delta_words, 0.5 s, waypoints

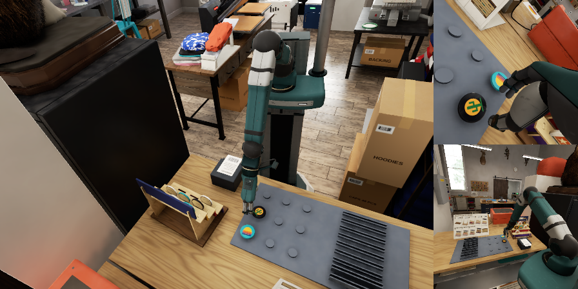R 24 883 582, 2 100 8, -36 8 -93, 45, tips 15 17 125, 24 77 126, 6 77 126. Base. Camera 1845, -9 68 73, 99 13 0

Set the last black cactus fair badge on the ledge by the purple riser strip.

R right 27 down 10 near 7 tipaway 2 ccw 2 tipright 2 close 1t500500500i500500500m500500500 B500500500
